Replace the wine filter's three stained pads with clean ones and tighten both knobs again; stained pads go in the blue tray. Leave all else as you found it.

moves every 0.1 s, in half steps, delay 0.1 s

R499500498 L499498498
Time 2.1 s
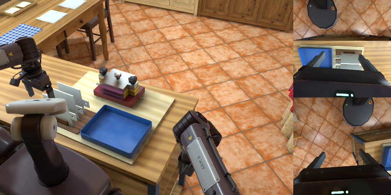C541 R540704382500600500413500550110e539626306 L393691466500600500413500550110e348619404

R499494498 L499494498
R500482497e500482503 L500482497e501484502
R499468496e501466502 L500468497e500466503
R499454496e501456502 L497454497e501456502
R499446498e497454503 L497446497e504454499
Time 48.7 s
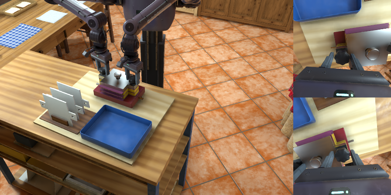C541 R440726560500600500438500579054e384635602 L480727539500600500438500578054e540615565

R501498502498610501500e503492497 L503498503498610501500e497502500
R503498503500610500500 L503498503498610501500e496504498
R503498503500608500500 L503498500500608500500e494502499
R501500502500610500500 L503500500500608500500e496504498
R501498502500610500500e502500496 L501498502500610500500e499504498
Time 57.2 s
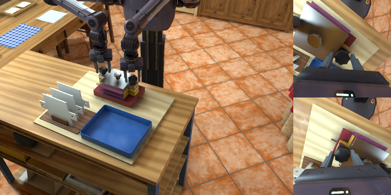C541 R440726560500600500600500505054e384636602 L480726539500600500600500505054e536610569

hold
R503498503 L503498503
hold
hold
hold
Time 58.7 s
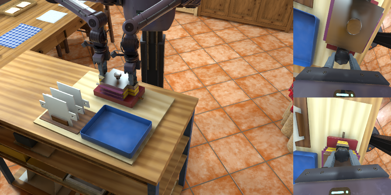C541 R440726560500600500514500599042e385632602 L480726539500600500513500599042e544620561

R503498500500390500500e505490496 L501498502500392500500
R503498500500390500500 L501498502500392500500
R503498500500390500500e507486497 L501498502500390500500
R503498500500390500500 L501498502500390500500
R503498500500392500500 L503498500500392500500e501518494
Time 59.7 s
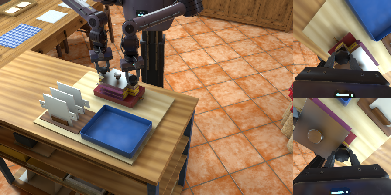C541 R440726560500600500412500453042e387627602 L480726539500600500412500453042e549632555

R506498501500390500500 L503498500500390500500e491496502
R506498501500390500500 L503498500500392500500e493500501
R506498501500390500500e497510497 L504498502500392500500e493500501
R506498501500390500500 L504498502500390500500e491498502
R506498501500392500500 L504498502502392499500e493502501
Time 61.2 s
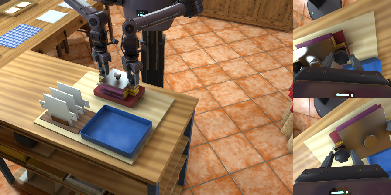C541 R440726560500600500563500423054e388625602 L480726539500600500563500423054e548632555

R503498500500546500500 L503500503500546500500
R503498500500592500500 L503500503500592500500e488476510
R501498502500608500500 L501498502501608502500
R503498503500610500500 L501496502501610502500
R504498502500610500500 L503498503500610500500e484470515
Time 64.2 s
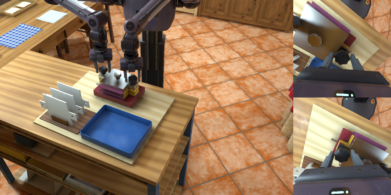C541 R440726560500600500600500505054e384634602 L480726539500600500600500505054e537610569

R503498503
hold
hold
hold
L503500503
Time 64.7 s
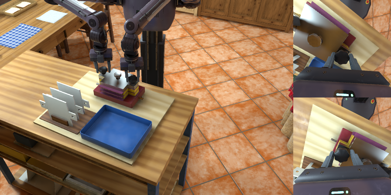C541 R440726560500600500600500504043e384634602 L480726539500600500600500504042e537610569

R504498502500492500500 L503500503500492500500
R504498502500454500500 L503500503500454500500
R504498502500412500500e503492497 L503500503500412500500
R504498502500394500500 L503500503500394500500
R504498502500392500500e506488498 L503500503500390500500
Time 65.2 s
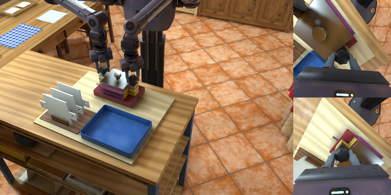C541 R440726560500600500588500547042e385633602 L480726539500600500588500547042e540614565

R504498502500390500500 L501500502500390500500
R504498502500390500500 L501500502500392500500
R504498502500390500500e506486498 L501500502500390500500
R504498502500390500500 L501500502500390500500
R504498502500390500500 L501500502500390500500
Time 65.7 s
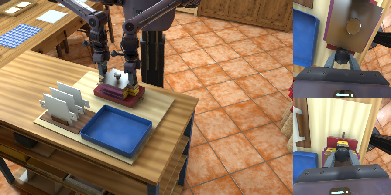C541 R440726560500600500504500600042e386630602 L480726539500600500504500600042e545622560

R504498502500392500500e506492495 L501500502500392500500
R504498502500392500500 L501500502500392500500
R504498502500390500500e509486495 L501500502500390500500
R504498502500390500500 L501500502500390500500
R504498502500392500500 L503500500500392500500e497512497
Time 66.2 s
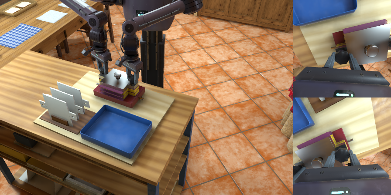C541 R440726560500600500416500554042e387627602 L480725539500600500416500554042e548631556

R504498502500392500500 L503500500500392500500
R504498502500390500500e503504495 L503500500500392500500e496504501
R504498502501390502500 L503500500500390500500e496500501
R504498502500390500500 L503500500500390500500e493500501
R504498502500392500500 L503500500500392500500e496498501
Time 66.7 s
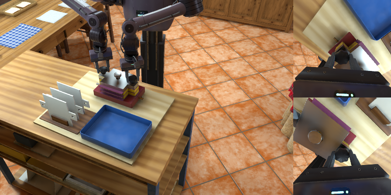C541 R440726560500600500411500455042e387626602 L480725539500600500411500455042e549631556

R504498502500392500500e499510496 L503498500500392500500e496502501
R504496502500392500500 L503498503500392500500e496502501
R504496502500394500500 L503496503500394500500e497502500
R504494502500396500500 L504494502500396500500e496496501
R504494502500396500500 L504494502500396500500e496498501
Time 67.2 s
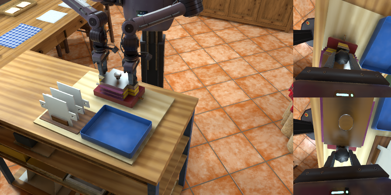C541 R440725560500600500492500400042e388625602 L480725539500600500492500400042e549631556

R504494502500396500500e494512499 L503496503500396500500e496498501
R503494500500402500500 L501496502500402500500
R501496502500440500500 L501496502500440500500
R501498502500480500500 L504498502500480500500
hold
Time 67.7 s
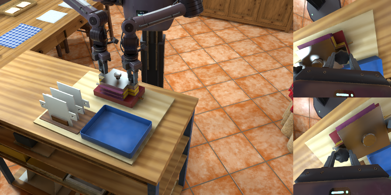C541 R440724560500600500563500422042e387626602 L480724539500600500563500422042e549632555

hold
R503492503 L501492502e495490504
R498484507 L500484497500498500500e493478508
R482480519500508500500 L496480483500490500500e485478510
R465482536500518500500 L491482466500482500500e478490508
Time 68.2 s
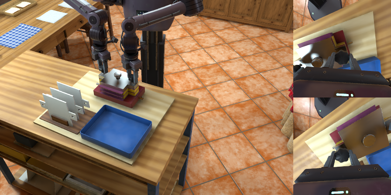C541 R439722560500600500563500422042e385626606 L480722538500600500565500424042e547628557

R444492552500528500500 L483488444500474500500e465506505
R435508563500532500500 L478498428500468500500e451518506
R441534558500528500500 L477504423498466501500
R454558548501522502500 L480510427498466501500
R469576535501516502500e486556527 L488530440498474501500
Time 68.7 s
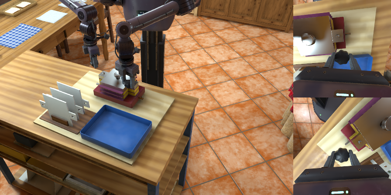C541 R424726574501600500541499409042e374639626 L474721521500600500583500444042e534633558

R482588522500512503500e490556510 L494554461498482501500
R487592516500508503500e494548499 L498576481
R493584511498504501500e496540495 L500590497500498500500
R498566507e498530491 L503592503
R501548504e500520487 L504586505
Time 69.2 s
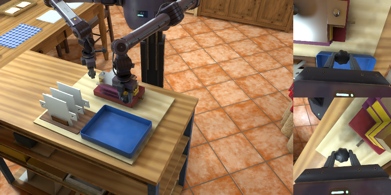C541 R419750579499600500533501406042e373651627 L472741513500600501589500454042e526649559

R503528503 L504568505
R503512500500502500500 L503546503
L504526502
R503498503500500500516 L504512505500500500516
L505502503
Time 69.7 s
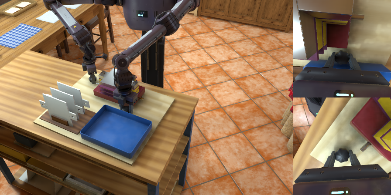C541 R419756579500600500533500405042e373652625 L472755513500600501589500454042e524657561

hold
hold
hold
hold
hold
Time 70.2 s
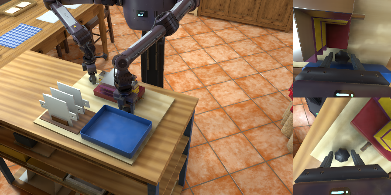C541 R419756579500600500533500406058e373652625 L472755513500600501589500454058e523657561

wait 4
L504498505
hold
hold
R501484502 L505484503
R501466502 L505468503
R503444503500506500500 L504442505
R503428500500516500500 L502420506
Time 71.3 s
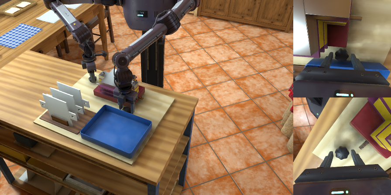C541 R419749579500600500531500405058e372651628 L472749513500600501589500454058e526653559

R501432502500534500500 L505406503
R500446500500556500500 L503404507500502500500
R499466498500578500500 L500412513500510500500
R499480498500594500500 L498424522500524500500
R499486498500600500500 L493444539500544500500
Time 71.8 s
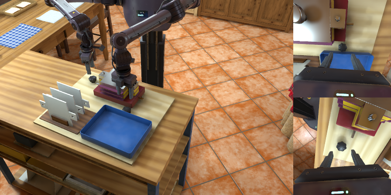C541 R418736579500600500472500404058e372651632 L471725515500600500584500446058e530638559

R500486497500602500500 L485464555500564500500e503456510
R499486498500604500500 L481480569500582500500e500458513
R499486498500604500500 L479490579500592500500e496464514
R499488498500604500500 L477494583500596500500
R499488498500604500500e502494496 L478494582500596500500
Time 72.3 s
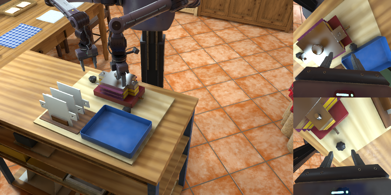C541 R417733577501600500404501470058e372650633 L465719534500600500522500402058e532626562

R499486498500604500500e501490494 L479494576500592500500e492482512
R500486497501604502500e501492494 L481496569500584500500e482476522
R500486497501604502500e499492496 L487498551502562499500
R499486498500604500500e502488499 L492496532502538499500
R499488498498604501500e502488499 L498498517501518502500
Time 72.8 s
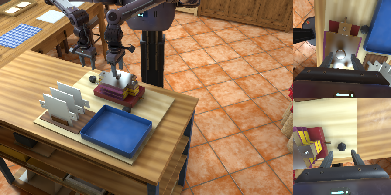C541 R416730576501600500423501564058e372648633 L460718549501600500456500410058e529619567

R499488498501604502500e502488493
R500486497500604500500e503490495 L503498500
R500486497498602501500e500488500
R500488500500600500500e500486500
R498488501500592500500e503490495
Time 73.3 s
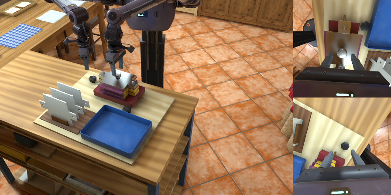C541 R416727575500600500510500599058e372645632 L460718550500600500454500411058e529619567

R500490500500568500500e502492496 L503498503
R502492499500542500500
R501496502500522500500
hold
hold
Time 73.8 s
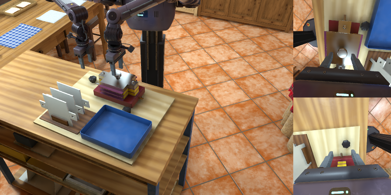C541 R415725575500600500546500589058e372644632 L460718550500600500454500411058e529619567

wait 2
R503498500
L503500500
hold
L501498502
hold
R503498503
hold
L504504502
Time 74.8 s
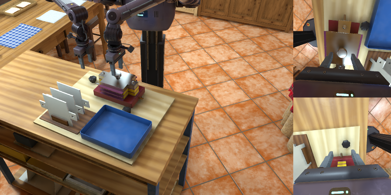C541 R415725575500600500546500589058e372644632 L460718549500600500454500411058e529619567

L504512502
L503520503
L501526502
L503528500
L504526502
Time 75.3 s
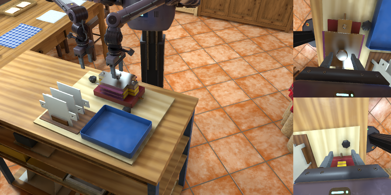C541 R415725575500600500546500589058e372644632 L460724549500600500454500411058e528622565

L503518503
L503510503
hold
hold
L503500500500500500468
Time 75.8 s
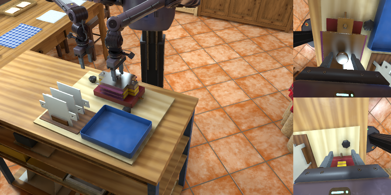C541 R415725575500600500546500589058e372644633 L460727550500600500454500411058e527624565

hold
hold
L503498503
hold
hold
